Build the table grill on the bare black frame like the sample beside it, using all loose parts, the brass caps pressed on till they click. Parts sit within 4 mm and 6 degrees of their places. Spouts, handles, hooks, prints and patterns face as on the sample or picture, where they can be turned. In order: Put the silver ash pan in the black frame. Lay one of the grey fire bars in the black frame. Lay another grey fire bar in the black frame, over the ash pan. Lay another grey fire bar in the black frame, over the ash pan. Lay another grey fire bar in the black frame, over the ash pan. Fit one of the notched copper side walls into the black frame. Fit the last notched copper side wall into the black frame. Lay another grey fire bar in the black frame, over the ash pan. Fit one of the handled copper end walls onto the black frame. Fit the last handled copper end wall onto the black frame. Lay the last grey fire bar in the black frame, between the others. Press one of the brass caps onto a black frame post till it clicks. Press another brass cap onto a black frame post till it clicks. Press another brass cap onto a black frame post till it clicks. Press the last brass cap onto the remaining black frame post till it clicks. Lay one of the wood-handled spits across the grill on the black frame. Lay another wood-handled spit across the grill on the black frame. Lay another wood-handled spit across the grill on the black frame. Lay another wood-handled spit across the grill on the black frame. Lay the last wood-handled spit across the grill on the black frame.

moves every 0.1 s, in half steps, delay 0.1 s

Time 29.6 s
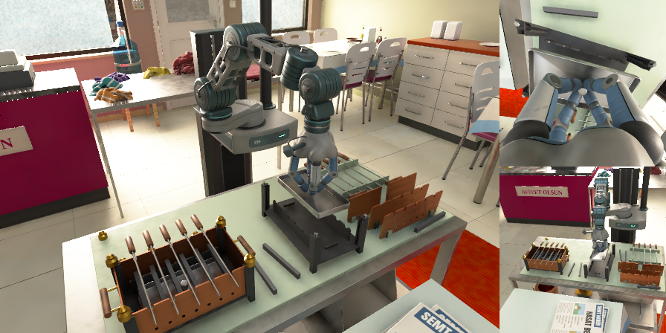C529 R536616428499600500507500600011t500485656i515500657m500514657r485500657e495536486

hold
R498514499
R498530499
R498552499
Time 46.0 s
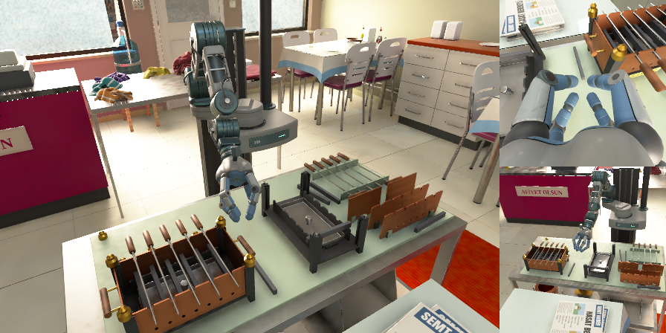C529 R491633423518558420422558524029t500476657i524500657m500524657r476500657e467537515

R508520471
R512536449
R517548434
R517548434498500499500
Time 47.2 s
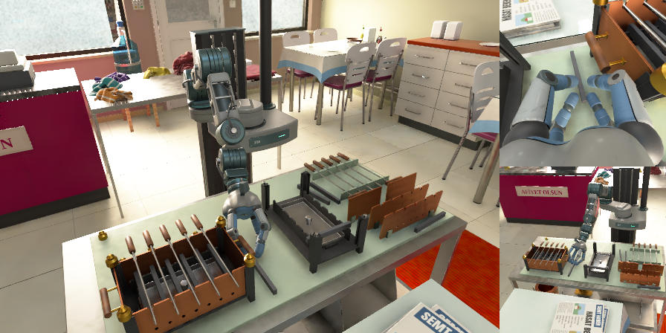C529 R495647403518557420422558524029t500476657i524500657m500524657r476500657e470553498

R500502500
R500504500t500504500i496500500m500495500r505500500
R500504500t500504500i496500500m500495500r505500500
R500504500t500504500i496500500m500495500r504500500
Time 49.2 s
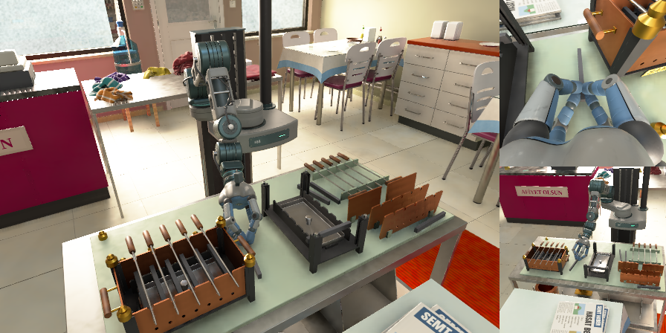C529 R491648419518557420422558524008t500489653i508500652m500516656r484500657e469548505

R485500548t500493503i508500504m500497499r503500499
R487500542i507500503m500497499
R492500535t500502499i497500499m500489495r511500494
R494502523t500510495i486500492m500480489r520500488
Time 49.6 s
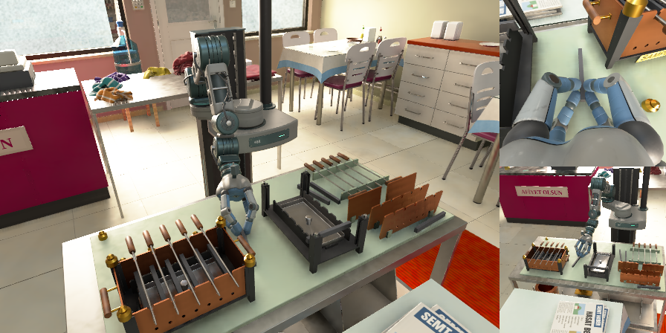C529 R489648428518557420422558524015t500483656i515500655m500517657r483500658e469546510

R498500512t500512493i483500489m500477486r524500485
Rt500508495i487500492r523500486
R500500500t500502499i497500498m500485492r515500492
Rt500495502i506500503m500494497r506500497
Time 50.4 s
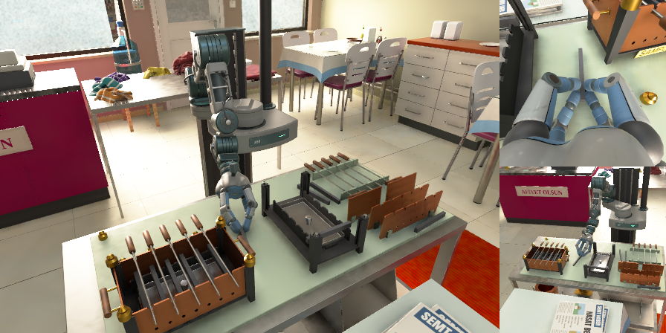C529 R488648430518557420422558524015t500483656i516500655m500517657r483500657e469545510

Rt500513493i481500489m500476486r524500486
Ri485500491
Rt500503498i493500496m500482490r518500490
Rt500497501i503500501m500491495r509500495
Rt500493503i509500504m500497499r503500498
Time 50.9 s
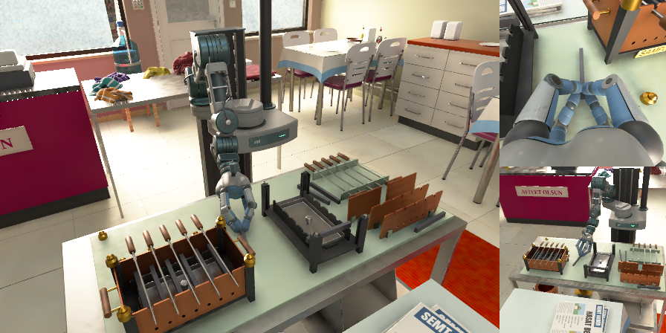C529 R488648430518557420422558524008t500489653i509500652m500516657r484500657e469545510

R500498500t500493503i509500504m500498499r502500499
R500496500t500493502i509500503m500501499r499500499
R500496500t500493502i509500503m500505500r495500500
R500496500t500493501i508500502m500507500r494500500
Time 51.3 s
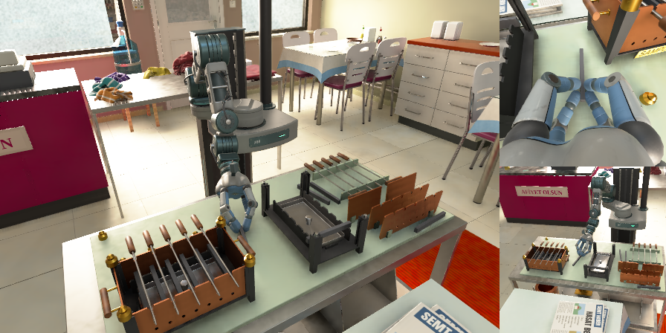C529 R488648429518557420422558524019t500480656i518500656m500518657r481500657e469545510

R500496500t500496501m500506501r494500501
R500496500r497500500
Rm500501500
hold
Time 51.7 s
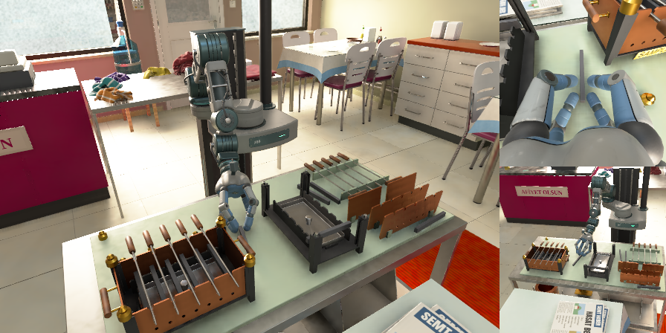C529 R488647429518557420422558524031t500475658i525500657m500524658r475500658e469544511

hold
R500484500502500501500i499500500
R501464496506500502500e491472525
R505440487521498505500
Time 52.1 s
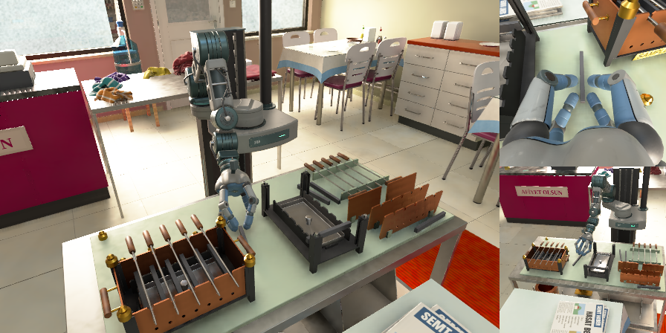C529 R488644429518559421422557525030t500475658i525500657m500524657r475500657e468542513

R506426477541498510500t500499500i501500500m500502500r499500500
R509438467554498515500
R511458463562498517500r499500500
R511474462566496517500i501500500
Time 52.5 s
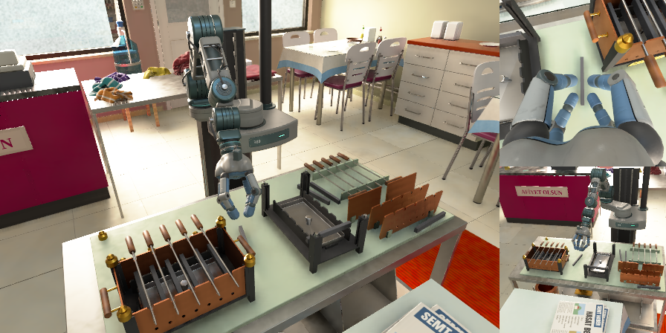C529 R490632424512584447417538541033t500474658i525500657m500526657r475500657e465532512

R511484462568496517500
R513496464562496515500
R513508469554498515500e539552389
R507520479539498509500e529554413
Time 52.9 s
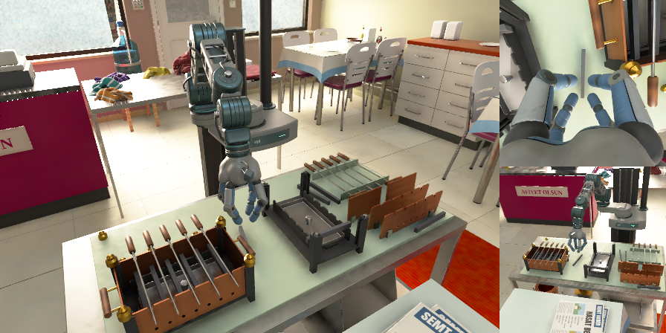C529 R492631418503599490413507549033t500474658i526500657m500526657r474500657e471539489

R504526489523500506500
R499520496
R503512499502500501500
R500504500
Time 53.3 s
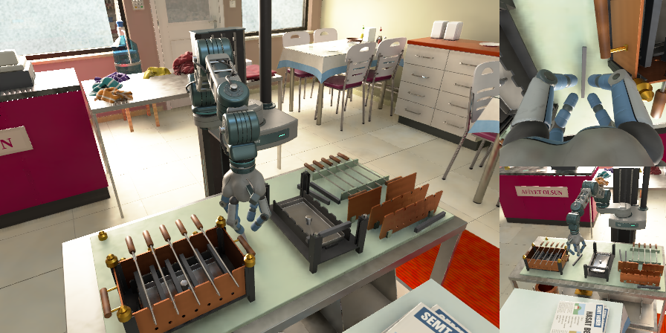C529 R492635416500600500413500549033t500474658i526500657m500526657r474500657e473544481

hold
hold
hold
R501514498500502500500t500501500
R501532496500504500500t500505498i494500498m500494498r506500498
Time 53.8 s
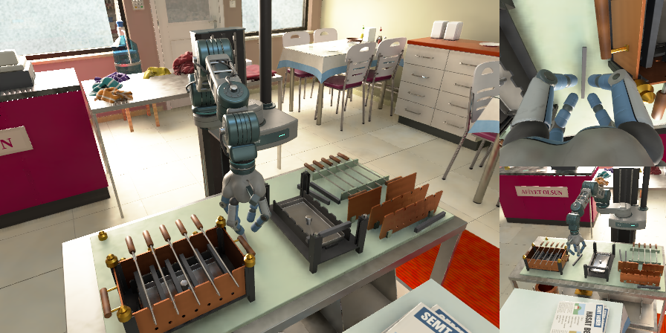C529 R492636416500600500413500549033t500474658i526500657m500526657r474500657e473545481

R504552495500504500500t500502500i498500500m500497500r502500500
R503560497t500505498i492500497m500492497r507500497
R503552499500502500500t500499501i501500501m500501501r498500501
R500534500r498500501
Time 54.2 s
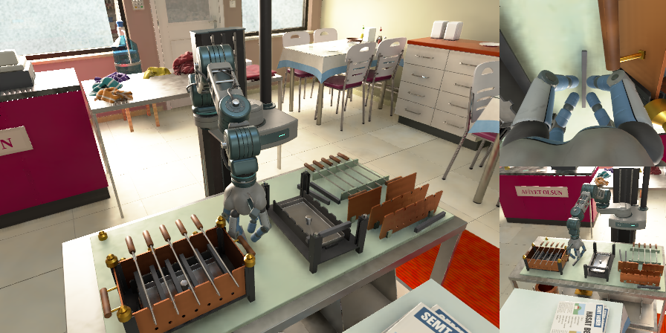C529 R493647416500600501414500551023t500478656i521500656m500521656r479500656e475550477

R497516501t500498501
Rr499500501
R500500500
hold
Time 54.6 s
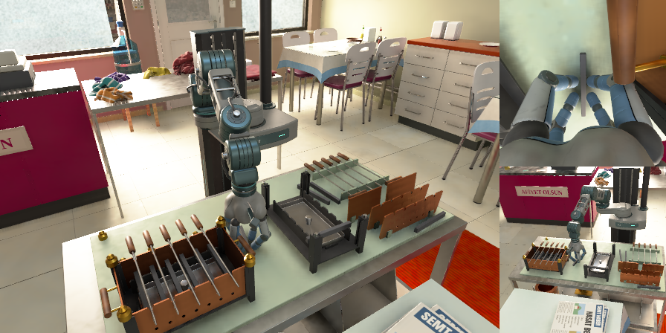C529 R493650416500600501414500551028t500476657i523500657m500524657r476500658e475551476

Rt500505500i495500500m500495500r505500500
hold
Rt500505500i495500500m500495500r505500500
Rt500505500i495500500m500495500r505500500
Rt500501500i497500500m500499500r505500500
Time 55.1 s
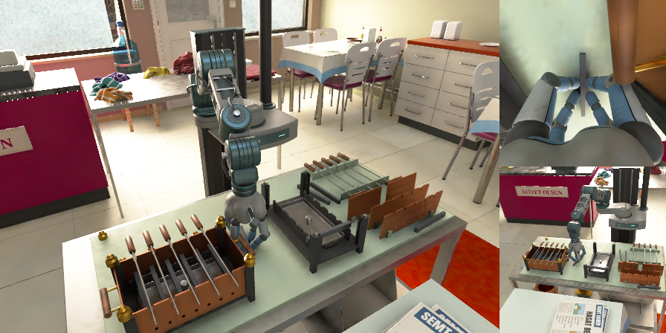C529 R493650416500600501414500551019t500481658i519500658m500519658r481500658e475551477

Rt500502499i496500498m500496498r504500498
Rt500508495i487500493m500487493r512500493
Rt500513493i480500489m500480489r519500489
Rt500514492i478500487m500478487r521500487
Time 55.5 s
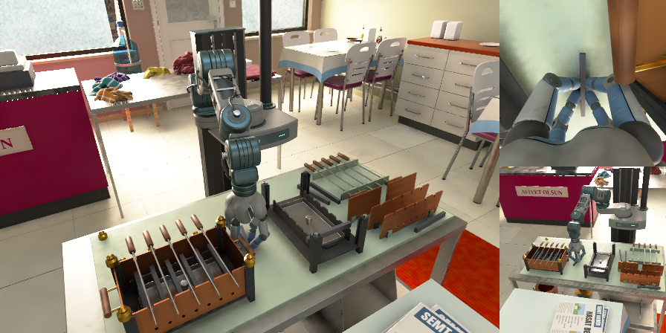C529 R493650416500600501414500551015t500483657i517500657m500517657r484500657e475551476

Rt500513493m500479488r520500488
hold
hold
R500480500
R502458501500496500500
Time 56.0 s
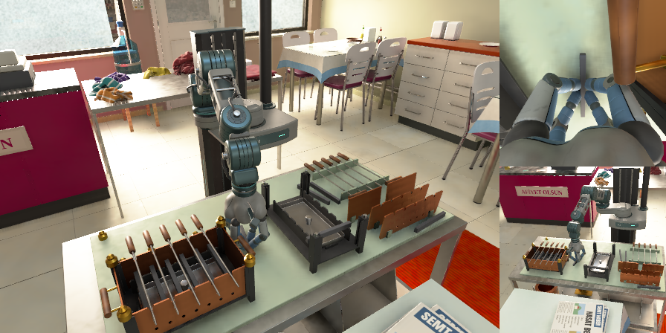C529 R493649416500600501414500551013t500484656i516500657m500516656r484500656e475550477

R510424508500486500500e497466527
R517400517500474500500e498458535
R530396530500456500500
R541408540500440500500
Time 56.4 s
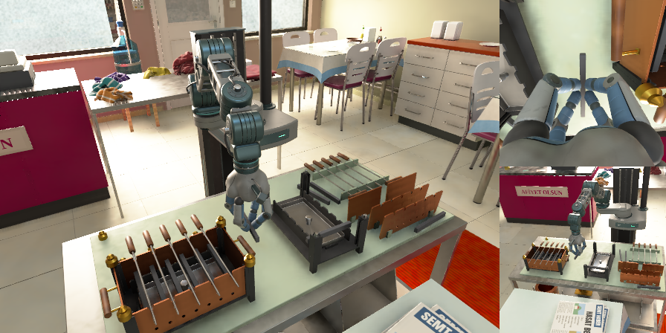C529 R496630419500600500406500534013t500484656i516500657m500516656r484500656e474541484

R548432544499430502500
R549454547502428501500
R549470547502428501500
R549480547502428501500
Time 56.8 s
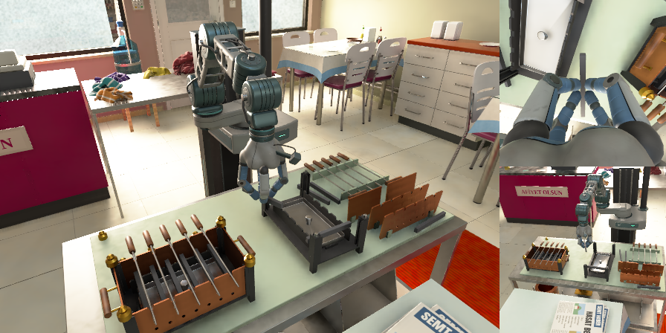C529 R507619429500600500402500482013t500484656i516500657m500516656r484500656e477534492

R549486547500426500500e513490528
R548492544500426500500e515492524
R545496546502428501500e514494520
R550498545502430501500
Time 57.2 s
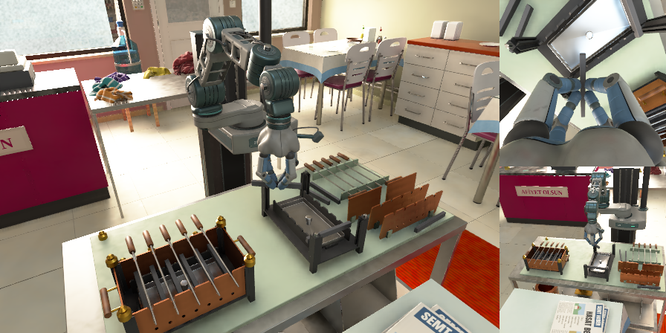C529 R517617439500600500426499433013t500484656i516500657m500516656r484500656e481532498

R546500544500434500500
R541500540500440500500
R530502530502454501500
R519506517502470501500
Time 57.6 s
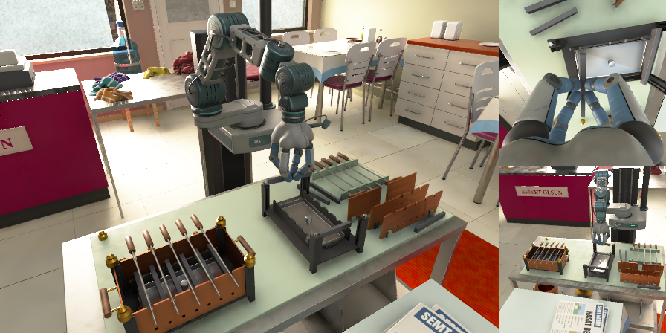C529 R526617447499600499461499408013t500484656i516500657m500516656r484500656e484530501

R510506508501486498500
R503504503501496498500
hold
hold
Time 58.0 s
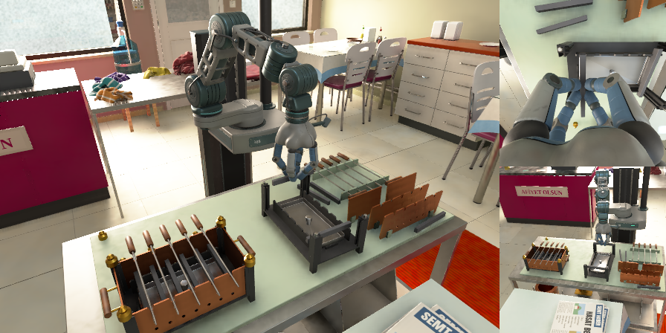C529 R527618448500600500467500405013t500484656i516500657m500516656r484500656e484530501

hold
R498514499
R500532500499500502500
R500552500
R500562500
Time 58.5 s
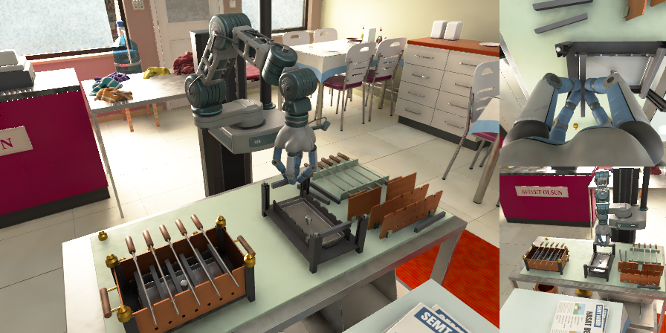C529 R527625448499600500467500405013t500484656i516500657m500516656r484500656e486532500

R499554502e506522494
R500538500
R499524502
R500518500
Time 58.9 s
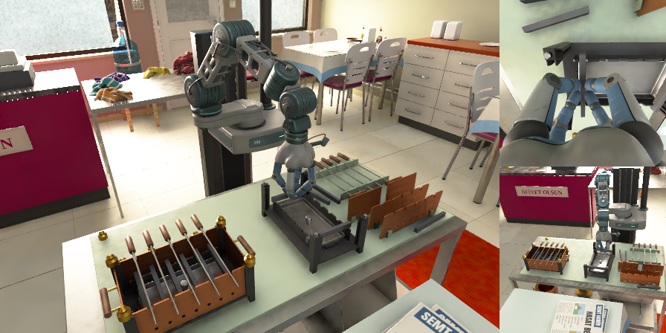C529 R527634448499600500467499406013t500484656i516500657m500516656r484500656e487536498

R500510500t500512495
hold
hold
hold
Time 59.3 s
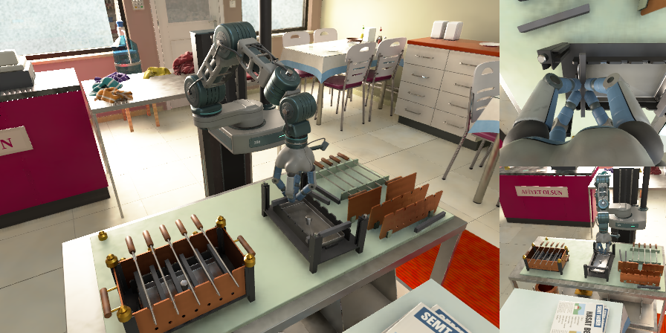C529 R527636448499600500467499406013t500484657i516500657m500516656r484500656e488536498

R500500500t500509495i484500491m501484492r515500492
Rt500503499i494500498m500495498r505500498
Rt500499500i501500500m500501500r499500500
Rt500497500i503500500m500503500r497500500
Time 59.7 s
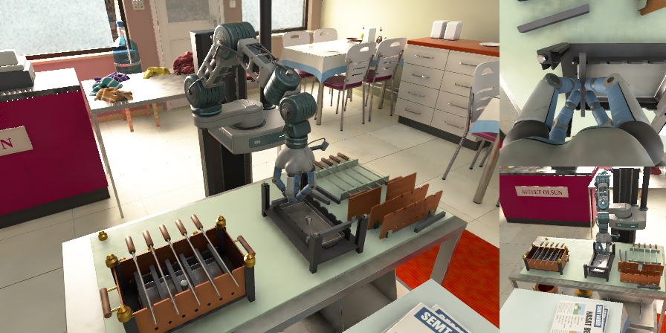C529 R527636448499600500467499406016t500483657i517500657m500518657r483500657e488536498

Rt500495499i505500499m500505499r496500499
hold
Rt500498500r497500500
Rt500498500i501500500m500501500
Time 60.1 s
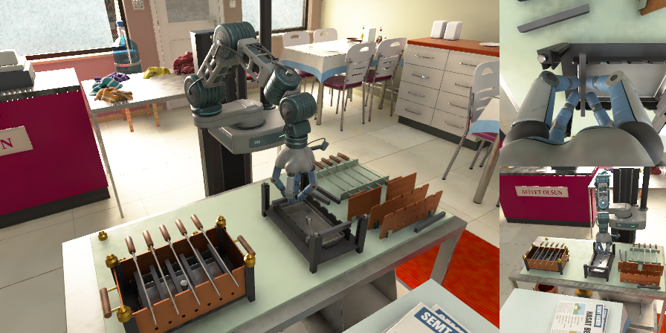C529 R527636448499600500467499406025t500478656i522500656m500522656r479500656e488536498

R500496500t500498501i501500501m500501501r498500501
R500484500500498500500
R503466503500494500500
R514440514500478500500r499500500
R526424524500460500500t500497500i503500500m500503500r496500500
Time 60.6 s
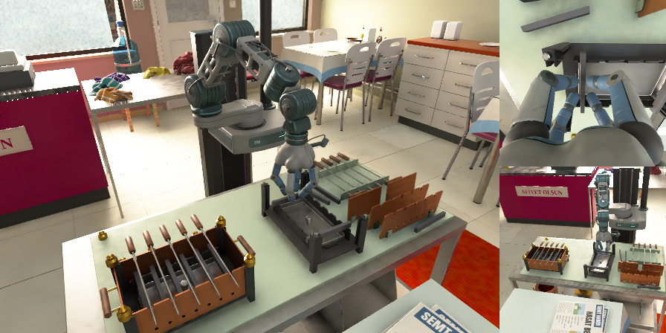C529 R527631449499600500471499404028t500477657i523500657m500523657r478500657e486533500

R536434532500444500500
R541456535502434501500t500498500
R542476538502430501500
R541488540502430501500e514500515
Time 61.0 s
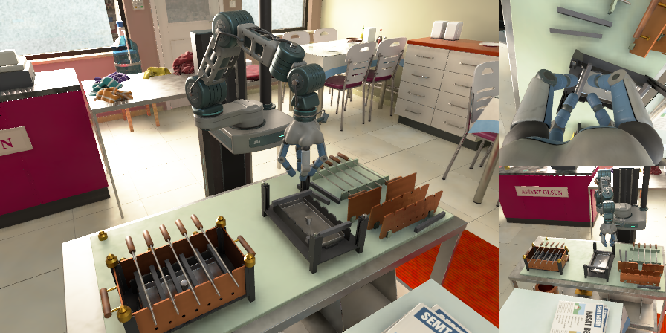C529 R535618455500600500514500401033t500474657i526500657m500526657r474500657e488528504

R541494540500432500500
R542498538500432500500
R544504537502430501500
R544510539502430501500
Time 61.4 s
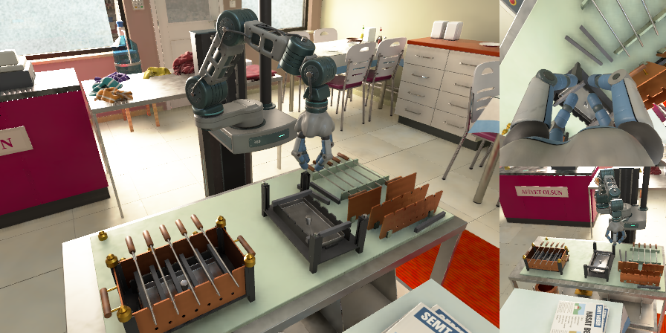C529 R544617464500600499561500421033t500474657i526500657m500526657r474500657e492528507

R541520540500432500500
R540532537501434498500
R536552532501440498500
R529568527500452500500e532526499
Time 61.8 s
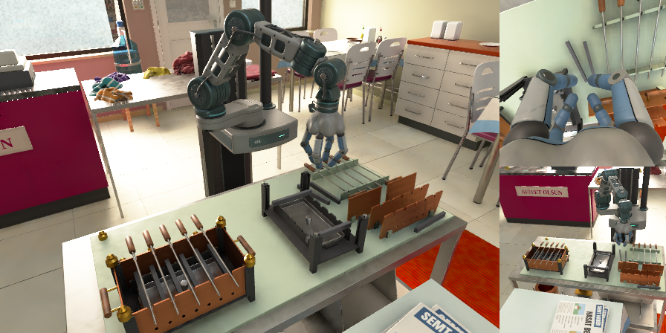C529 R553623472500600500592500460033t500474657i526500657m500526657r474500657e498530507

R517564517500470500500
R506548506500488500500
R500526500
R500510500
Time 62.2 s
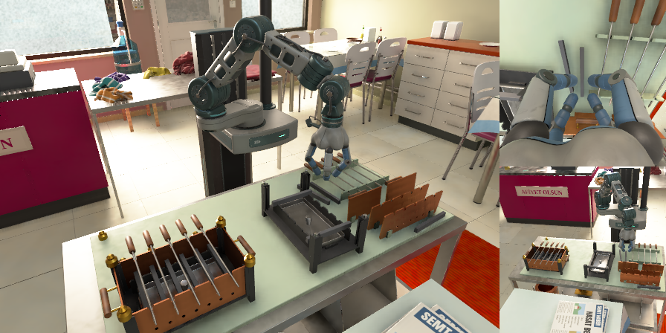C529 R556635475500600500598500479033t500474657i526500657m500526657r474500657e502534506

R500502500
hold
hold
hold
R500520500
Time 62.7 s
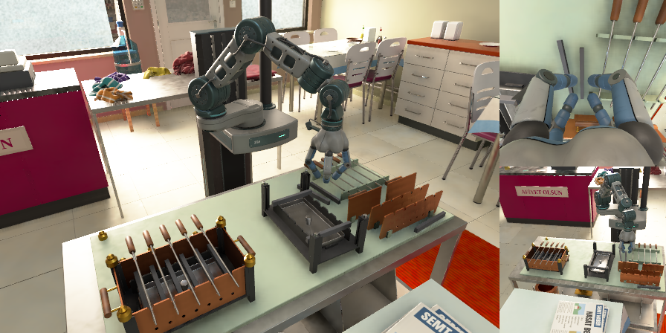C529 R556635475500600500598500478033t500474657i526500657m500526657r474500657e502534506

R501542498
R501554498
R500554500
R500546500
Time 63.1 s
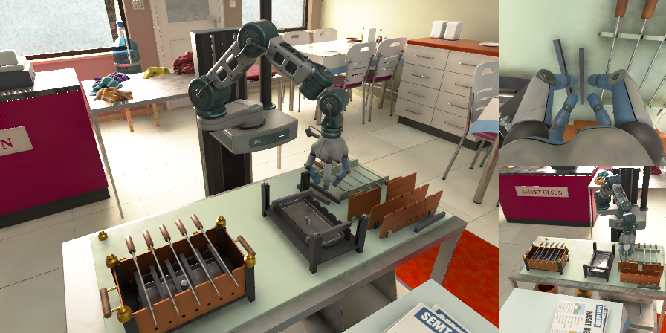C529 R556644475500600500598500478033t500474657i526500657m500526657r474500657e506538504

R500532500
R500514500
hold
R500500500
